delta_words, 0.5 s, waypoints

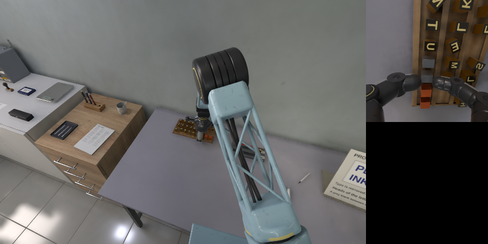R 118 865 713, 3 99 11, 29 -11 95, 16, tips 0 -21 158, 30 125 157, 0 18 160, -30 125 157. Camera 1646, 0 72 69, 100 0 0

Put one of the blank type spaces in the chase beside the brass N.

R down 3 tipaway 0 close 5t500504500i500499501m500497500r500500500
